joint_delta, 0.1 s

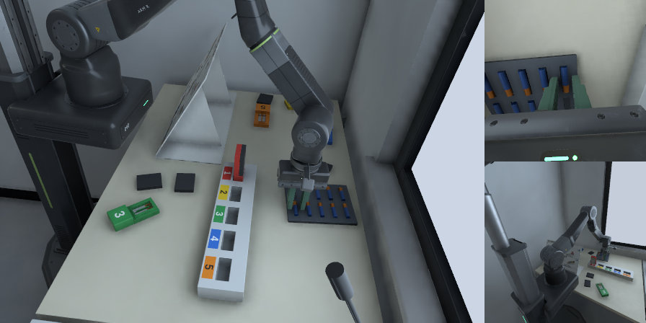R joints 9 68 67 0 45 71, 643 -163 29, 0 0 -100, -99 -17 0, 20. Torso joints 536. Base. Camera 593 -806 675, -11 76 -64, 98 19 5

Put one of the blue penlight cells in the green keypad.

R500508499500493500500
